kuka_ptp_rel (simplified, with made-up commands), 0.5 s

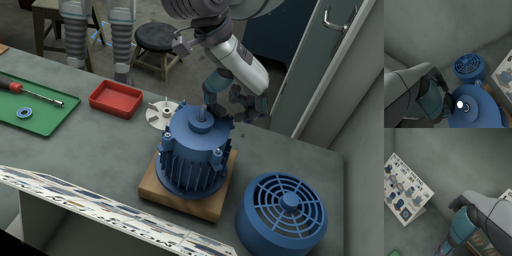R joints 84 37 -62 116 47 -97 64, 682 -70 364, 0 0 -100, 100 0 0, 119, tips 21 -14 152, 30 130 154, 6 130 155. L joints 61 56 -52 104 39 -113 115, 653 439 177, -1 -7 -100, -11 -99 7, 4, tips 24 -41 134, 27 -76 136, 9 -55 82. Torso joints 539. Base. Camera 1102 328 621, -68 6 -73, -4 99 12

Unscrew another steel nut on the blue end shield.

R: PTP_REL {A1 0.06, A2 -0.01, A3 0.02, A4 0.19, A5 0.00, A6 -0.15, A7 0.12}
L: PTP_REL {A1 -0.17, A2 5.48, A3 -2.43, A4 5.01, A5 -1.27, A6 11.82, A7 -14.28}
L: GRIP(1.9)
L: SET_thumb({thumb_x 0.0, thumb_y 0.2, thumb_z -1.0})
L: SET_index({index_x -0.5, index_y 1.4, index_z 0.0})
L: SET_middle({middle_x -1.0, middle_y 0.8, middle_z 6.4})
